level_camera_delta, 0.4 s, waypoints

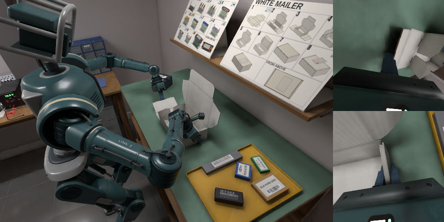R 108 675 647, 48 85 21, 40 0 -92, 12. L -72 678 990, 20 86 -46, 33 -50 -80, 0. Base. Camera 703, -5 61 79, 100 8 0

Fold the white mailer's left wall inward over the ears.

R501505498499499499499 L515437463507504501514 B500500500
